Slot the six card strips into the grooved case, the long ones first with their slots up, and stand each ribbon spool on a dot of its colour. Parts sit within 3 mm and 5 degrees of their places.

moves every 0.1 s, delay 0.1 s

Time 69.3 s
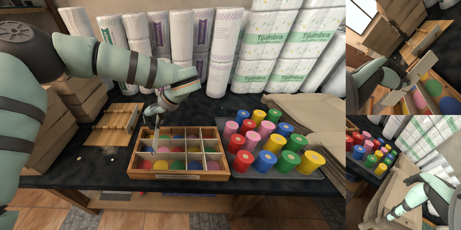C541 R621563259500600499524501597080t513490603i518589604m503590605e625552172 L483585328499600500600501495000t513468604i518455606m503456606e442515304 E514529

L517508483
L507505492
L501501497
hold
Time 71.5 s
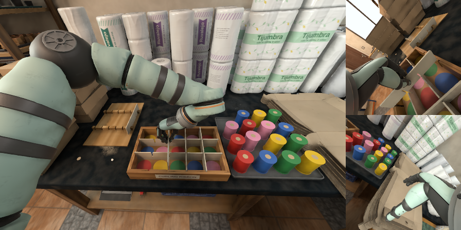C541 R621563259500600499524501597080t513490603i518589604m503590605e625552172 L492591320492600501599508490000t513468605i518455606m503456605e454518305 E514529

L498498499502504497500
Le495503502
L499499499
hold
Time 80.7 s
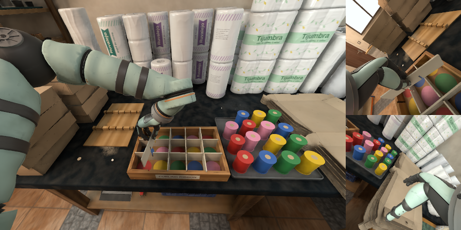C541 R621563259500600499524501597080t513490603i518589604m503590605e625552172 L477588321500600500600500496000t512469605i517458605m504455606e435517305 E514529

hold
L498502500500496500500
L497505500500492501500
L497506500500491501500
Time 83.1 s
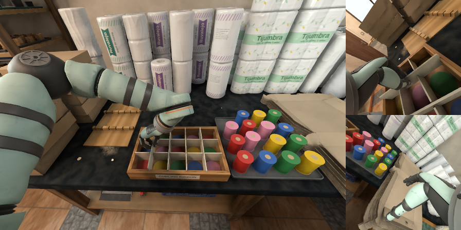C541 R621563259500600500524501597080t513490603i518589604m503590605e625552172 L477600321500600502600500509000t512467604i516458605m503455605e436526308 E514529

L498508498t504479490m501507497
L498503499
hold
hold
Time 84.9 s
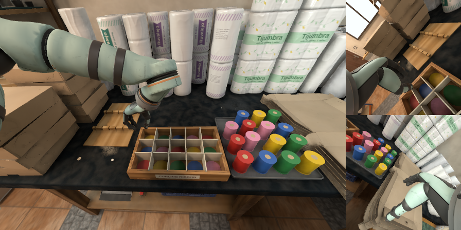C541 R621563259500600500524501597080t513490603i518589604m503590605e625552172 L466574326501600501598500483033t512483604i517438605m504437605e424507296 E514529

L461472517500513500500t500519500i500482500m500482500
L461473517500513500500t500519500i500482500m500482500
L460473517500512501500t500516499i500485499m500484500
L460473517500512501500e470502480
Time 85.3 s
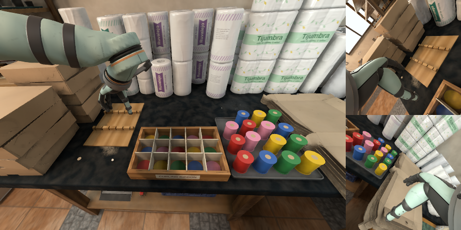C541 R621563259500600500524501597080t513490603i518589604m503590605e626552172 L451564333501600500594499466074t512504605i518416606m503417606e412503288 E514529

L461473517501513501500e469509483
L460473517501513501500e472511484
L460472517500512501500e475512485
L461473517500512501500e479512488
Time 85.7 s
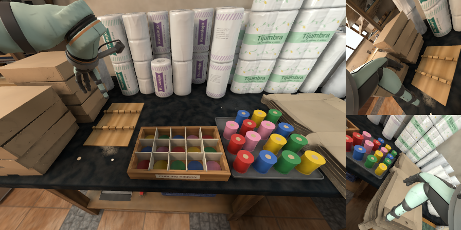C541 R621562259500600500524501597080t513490603i518589604m503590605e626552172 L434552340501600500585499448080t512510603i518411604m503410605e399506279 E514529

L462474516501512501500e482512490
L464475514501511501500e486510492
L472481511500509501500
L482487508500506500500
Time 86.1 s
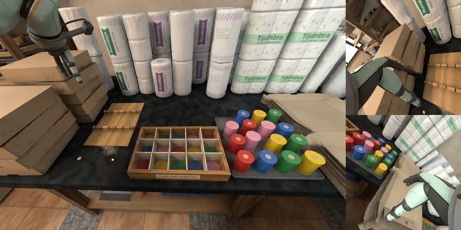C541 R621563259500600500524501597080t513490603i518589604m503590605e626552172 L418541348500600500575500434080t512510603i518411604m503410605e390511274 E514529

L491493503
hold
hold
hold
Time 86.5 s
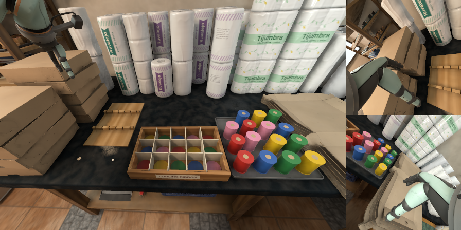C541 R621563259500600499524501597080t513490603i518589604m503590605e626552172 L414539349500600500573500431080t512510603i518411604m503410605e389512273 E514529

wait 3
R499499500
R498501502501499501500
R497503504502498502500e502507505
R495505507502498503500e504512509
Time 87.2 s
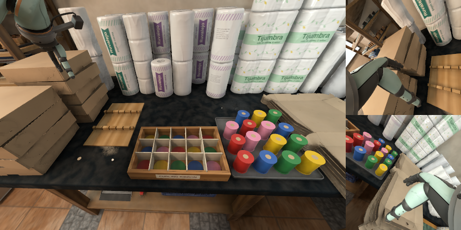C541 R621564261498600501522500597080t513490603i518589604m503590605e626554173 L414539349500600500573500431080t512510603i518411604m503410605e389512273 E514529

R492508511502497504500e505513512
R489509515502495505500e506513515
R486510518503493506500e506515519 Le500501501
R482511522503492507500e506516523
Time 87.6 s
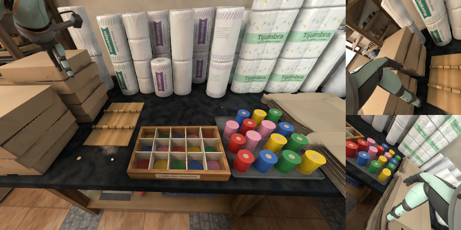C541 R616568267490599503515498599080t513490603i518589604m503590605e628559179 L414538349500600500573500431080t512510603i518411604m503410605e389512273 E514529

R478510525503492506500e507517526
R474509527503490506500e506515533
R469509530503488506500e506515535
R464506531503487505500e505511538
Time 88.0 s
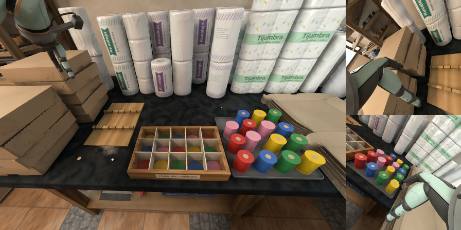C541 R604573280481598505500495600080t513490603i518589604m503590605e631566193 L414539349500600500573500431080t512510603i518411604m503410605e389512273 E514529

R460505530502487504500e503509544 L499499499
R457501529502486502500e502504544
R455499526503485501500
R455498523502485499500
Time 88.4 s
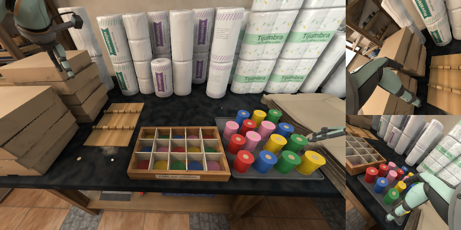C541 R585575293477597502479493597080t513490603i518589604m503590605e632567211 L414539349500600500573500431080t512510603i518411604m503410605e389512273 E514529

R456498520502486498500e496490542
R458497516502487497500e495485538
R462497512502488495500e493482536
R466497510502489494500e492481532
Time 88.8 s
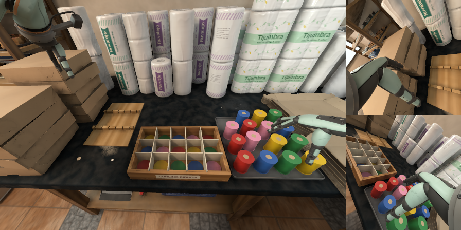C541 R567574301483599499459494591080t513490603i518589604m503590605e630560228 L414538349500600500573500431080t512510603i518411604m503410605e389512272 E514529

R470497507501490494500e492478527
R476497505501491494500e492479523
R481498504501493494500e492483520
R485498503501495494500e493482515
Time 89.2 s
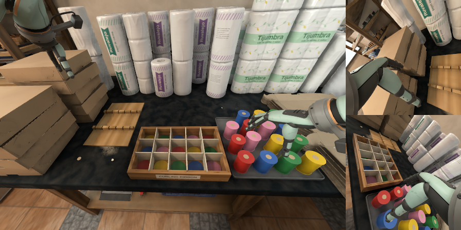C541 R557574304494600499447498585080t513490603i518589604m503590605e627550239 L414539349500600500573500431080t512510603i518411604m503410605e389512272 E514529

R489498501501496495500e494485511
R493498500501497497500e496490507
R496498500501498498500e497494505
Re498498503
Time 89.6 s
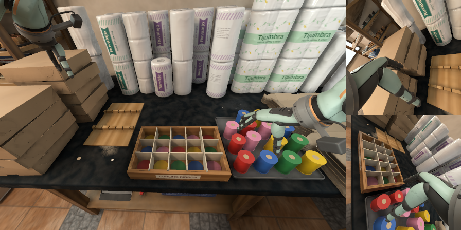C541 R553574305500600500443500582080t513490603i518589604m503590605e625545242 L414538349500600500573500431080t512510603i518411604m503410605e389512272 E514529

hold
hold
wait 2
R500498497
R500497497
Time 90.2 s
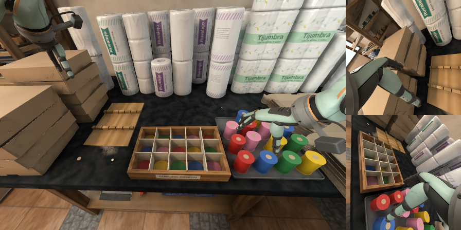C541 R553574305500600500443500582080t513490603i518589604m503590605e625545242 L414539349500600500573500431080t512510603i518411604m503410605e389512272 E514529

hold
hold
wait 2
R500507499t500504501i500497501m500496500
R500516499t500509501i500491501m500491500
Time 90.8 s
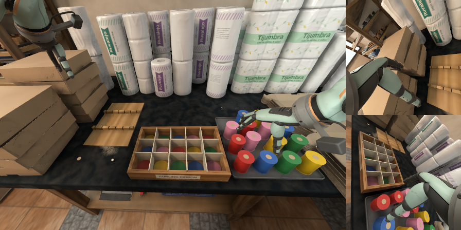C541 R553574305500600500443500582080t513490603i518589604m503590605e625545242 L414539349500600500573500431080t512510603i518411604m503410605e389512272 E514529

R501525499t500511501i500489501m500488500
R501531499t500506500i500493500m500490500
R500527498t500504500i500497500m500495500
R500518498t500504500i500498500m500499500
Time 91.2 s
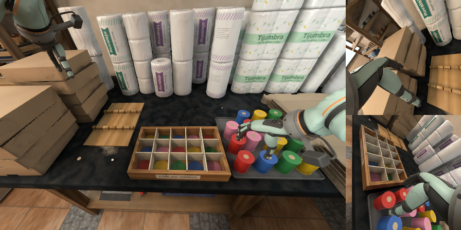C541 R553586305500600500443500582065t513500605i518578606m503577605e626552241 L414539349500600500573500431080t512510603i518411604m503410605e389512272 E514529

R500508499t501518500i500489500m500495500
Rt500503500i500499500m500499500
R500499499t500498500i500501500
hold
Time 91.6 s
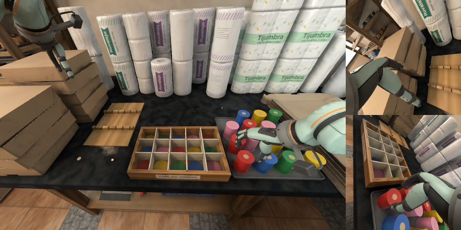C541 R553590305500600500443500582050t513510605i518572606m504574605e626553241 L414539349500600500573500431080t512510603i518411604m503410605e389512272 E514529

hold
hold
hold
hold
Rt500499500
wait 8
R500500499
R499507498
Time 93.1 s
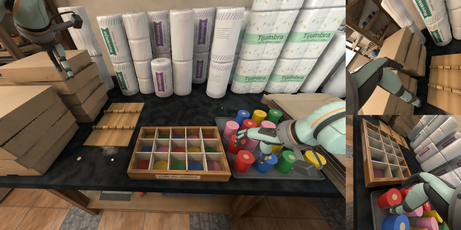C541 R553590305500600500443500582059t513503605i518575606m503575605e626553241 L414539349500600500573500431080t512510603i518411604m503410605e389512272 E514529

R498514498t500501500i500499500m500497500
R499516498t500503500i500497500m500496500
R500516498
R500509499t500503500i500499500m500499500
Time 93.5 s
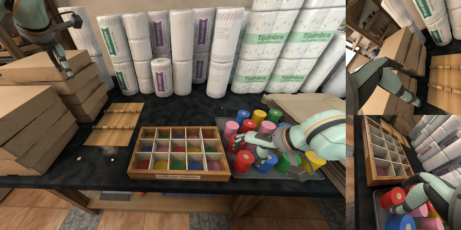C541 R553597304500600500443500582056t513505605i518574606m504573605e626557241 L414539349500600500573500431080t512510603i518411604m503410605e389512272 E514529

R500502499t501516499i500490500m500494500
Rt500501500i500499500m500499500
Rt500513498i500491499m500493499
Rt501524494i499484497m500490498
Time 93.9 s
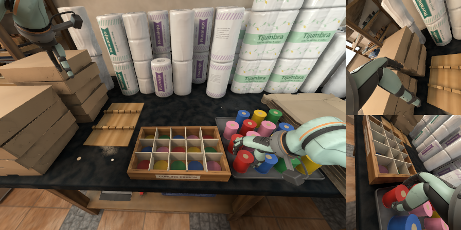C541 R553598304500600500443500582044t513512605i518569606m504569605e626558241 L414539349500600500573500431080t512510603i518411604m503410605e389512272 E514529

R500498499t503539486i499473493m500483496
Rt503536487
R500497499t503534488m501483496
R500489499t502528492i500480496m501486497
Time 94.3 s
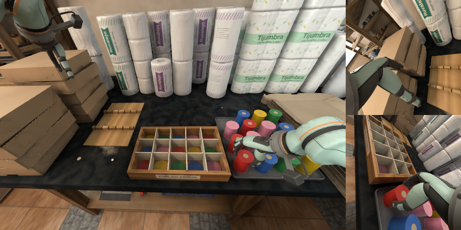C541 R553598304500600500443500582039t513515604i517566605m503567605e626558241 L414539349500600500573500431080t512510603i518411604m503410605e389512272 E514529

R499478499500499500500t501520495i500485497m501489498
R495465498500498500500t500515497i500490498m500492498
R489457499500497500500t500511498i500493499m500494499
R477458499500496500500t500508499i500496500m500495499
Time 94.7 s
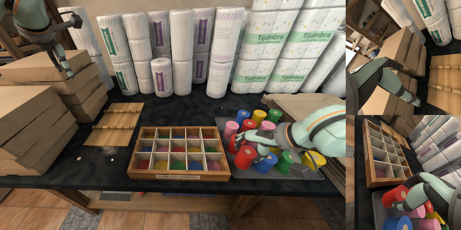C541 R552589304500600500441500581040t513513604i518565605m503566605e625553242 L414539349500600500573500431080t512510603i518411604m503410605e389512272 E514529

R465465499500495500500t500506500i500498500m501496500
R456478500500495500500t500505500
R451489500500495500500t500510499i500496500
R450495500501495500500t500515498i499493499m500494499
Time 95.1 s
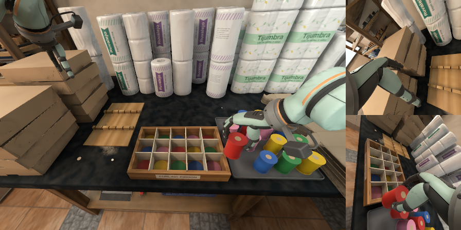C541 R535575305501600500435501576042t513511605i518566605m504566606e614544259 L414539349500600500573500431080t512510603i518411604m503410605e389512272 E514529

R449498499501496501500t501519496i499490498m500493498
R449499499500496501500t501518497i499491499
R449499499500496501500t501515497m500492498
R449498499501497501500t500513498i500493499m500493498
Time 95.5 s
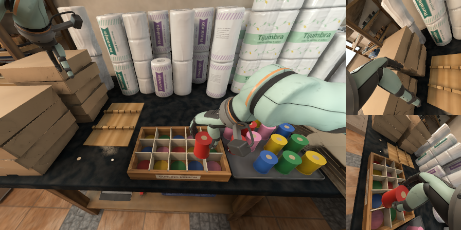C541 R512574305501600499430501572040t513513605i517566605m503567606e597542273 L414539349500600500573500431080t512510603i518411604m503410605e389512272 E514529

R449498500501497501500t500512498m500493499
R449499500500496501500t500511499i500494499m501494499
R450499499500496501500e454503516
R451500499501496501500e454505513
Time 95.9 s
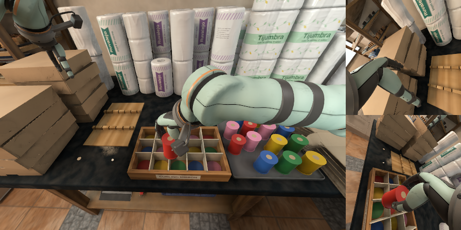C541 R489574305501600499426501568041t513512605i518565605m503566606e576540282 L414539349500600500573500431080t512510603i518411604m503410605e389512272 E514529

R455502500501496501500t500514498
R466505500i500493499
R479506499501499501500t501515497m500493498
R492504499t501513498
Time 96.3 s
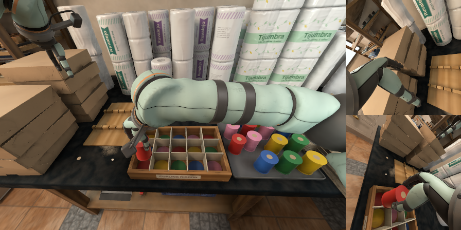C541 R471576305501600500423501564041t513512605i518565605m504566606e562541284 L415538348501600500573499431080t512510603i518411604m503410605e390512272 E514529

Ri499494499
R501498499m500494499
hold
Rt500514498i500493499
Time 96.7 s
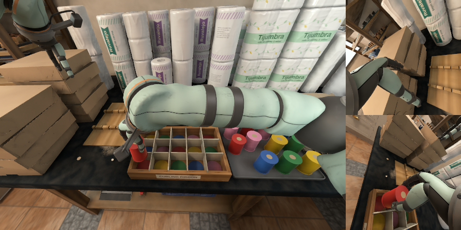C541 R469577305500600500423500564041t513512605i518565605m503566605e561542284 L415538348500600500573500431080t512510603i518411604m503410605e389512272 E514529

hold
hold
Rt500513498
R501502499
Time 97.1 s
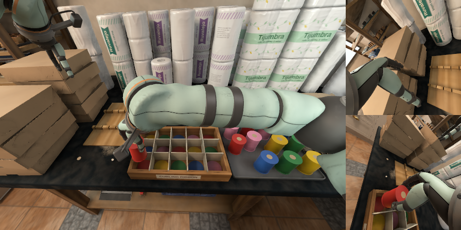C541 R469577305500600500423500564041t513512605i518565605m503566606e561542284 L414538348501600500573499431080t512510603i518411604m503410605e389512272 E514529

R500510498501500498500
R499519498502500497500
R499527499501500498500
R500530498
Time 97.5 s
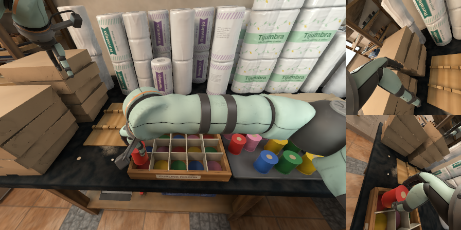C541 R469586305504600502423502564041t513512604i518565605m503566606e560546285 L414538348501600500573499431080t512510603i518411604m503410605e389512272 E514529

R501525498
R501517499
R501512499
R501507498t500507499i500497500m500496499
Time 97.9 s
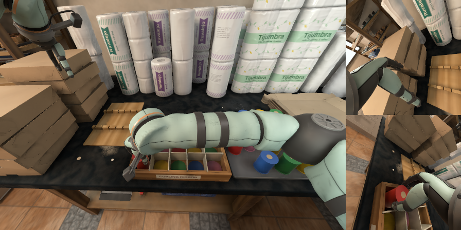C541 R469595305504600501423502564041t513512604i518565605m503566606e560552285 L414538348500600500573500431080t512510603i518411604m503410605e389512272 E514529

R501502498t500501500i500499500m500499500
Rt500499500i500501500m500501500
Rt500499500i500502500m500502500
Rt500498500i500503500m500503500
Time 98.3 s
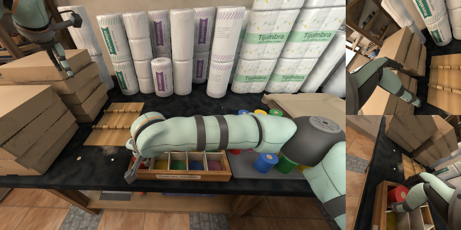C541 R469596305503600502423502564044t513510605i518567605m503567606e560553285 L414538348500600500573499431080t512510603i518411604m503410605e389512272 E514529

Rt500498500i500503500m500503500
Rt500495500i500505500m500505500
Rt500497500
Rm500502500
hold
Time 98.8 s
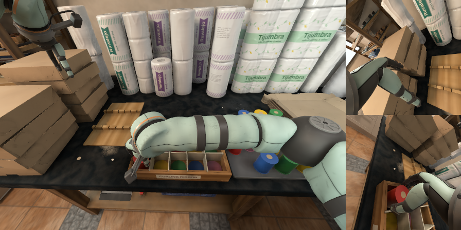C541 R469596305504600502423502564053t513506605i518572605m503573606e560553285 L414538348500600500573499431080t512510603i518411604m503410605e389512272 E514529

R500494499t500497500i500503500m500503500
R500486499
R506477500500501500500
R517470502500503500500
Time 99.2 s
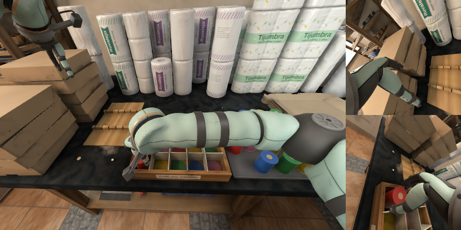C541 R470591305504600501424502565058t513504605i518575605m503575606e561549285 L414538348501600500573499431080t512510603i518411604m503410605e390512272 E514529

R530473504500504501500
R542485507500504501500
R549495508500504500500
R550498509500504500500
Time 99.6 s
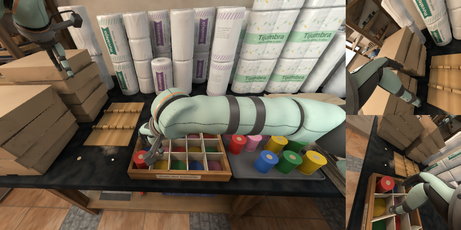C541 R487584308502600502428501569059t513504605i518575605m503575606e576545282 L415538348501600500573499431080t512510603i518411604m503410605e389512272 E514529

R550499509499505500500e541509486
R550499509499505500500e541509483
R550499508500504500500
R550500508500504500500
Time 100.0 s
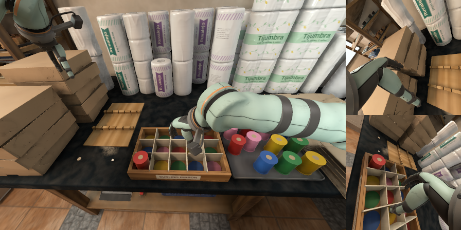C541 R506584313502600501432500573059t513504605i518575605m503576606e590548277 L414539349501600500573499431080t512510603i518411604m503410605e389512272 E514529

R550499509500504500500
R550499509499504500500
R550498509499504500500
R550498509500504501500
